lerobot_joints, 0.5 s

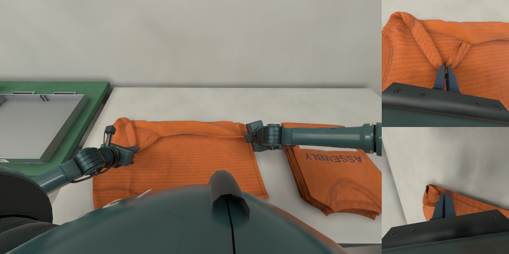R joints 80 34 -121 91 -148 39 -19, 556 -161 821, 58 11 -81, -72 -39 -57, 2. L joints -18 55 -17 121 -163 43 39, 400 300 831, 67 -11 -74, -16 -99 1, 6. Torso joints 455. Base. Head 10 50. Camera 105 13 1378, 63 11 -77, 17 -98 0
{"right_j1.pos": 79.7, "right_j2.pos": 34.1, "right_j3.pos": -121.5, "right_j4.pos": 90.9, "right_j5.pos": -148.1, "right_j6.pos": 39.3, "right_j7.pos": -18.9, "right_grip.pos": 2, "left_j1.pos": -17.7, "left_j2.pos": 55.1, "left_j3.pos": -17.2, "left_j4.pos": 120.6, "left_j5.pos": -163.3, "left_j6.pos": 43.1, "left_j7.pos": 38.6, "left_grip.pos": 5, "t1.pos": 455.0, "forward.pos": 0.0, "left.pos": 0.0, "turn_left.pos": 0.0, "pan.pos": 10.1, "tilt.pos": 50.0}

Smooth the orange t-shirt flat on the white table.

{"right_j1.pos": 79.3, "right_j2.pos": 34.2, "right_j3.pos": -121.4, "right_j4.pos": 91.1, "right_j5.pos": -148.6, "right_j6.pos": 39.4, "right_j7.pos": -18.6, "right_grip.pos": 18, "left_j1.pos": -18.9, "left_j2.pos": 54.0, "left_j3.pos": -16.3, "left_j4.pos": 120.6, "left_j5.pos": -163.4, "left_j6.pos": 43.2, "left_j7.pos": 37.4, "left_grip.pos": 28, "t1.pos": 454.8, "forward.pos": -0.1, "left.pos": 0.0, "turn_left.pos": 0.0, "pan.pos": 10.1, "tilt.pos": 50.0}
